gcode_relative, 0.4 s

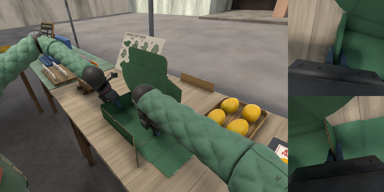R 642 -125 17, 26 0 -97, 0 -100 0, 3. L 622 133 38, 43 -3 -90, -1 -100 3, 14. Base. Camera 298 -484 513, 53 66 -53, 76 -65 -5

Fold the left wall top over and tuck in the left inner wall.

T1 G91 G1 X0.4 Y0.7 Z-0.2 A0.0 B0.0 C0.0 S0.0
T2 G91 G1 X-0.1 Y-6.9 Z-1.4 A0.4 B0.0 C0.4 S26.2
